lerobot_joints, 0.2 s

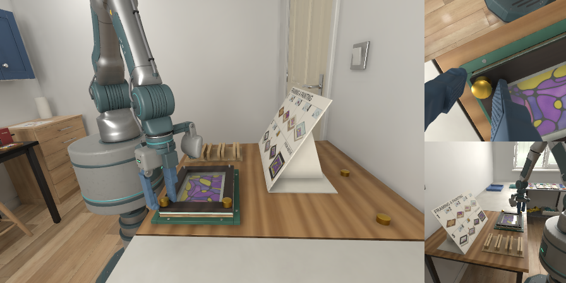R joints 46 31 125 0 23 -6, 331 -318 52, 1 -1 -100, 65 76 0, 38. Torso joints 154. Base. Camera 520 -757 352, -13 94 -32, 99 11 -8
{"j1.pos": 46.5, "j2.pos": 31.2, "j3.pos": 124.8, "j4.pos": -0.3, "j5.pos": 23.3, "j6.pos": -5.8, "grip.pos": 42, "t1.pos": 154.3, "forward.pos": 0.0, "left.pos": 0.0, "turn_left.pos": 0.0}

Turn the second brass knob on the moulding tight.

{"j1.pos": 47.1, "j2.pos": 30.6, "j3.pos": 126.2, "j4.pos": 0.5, "j5.pos": 22.5, "j6.pos": -37.7, "grip.pos": 42, "t1.pos": 154.3, "forward.pos": 0.1, "left.pos": 0.0, "turn_left.pos": 0.0}
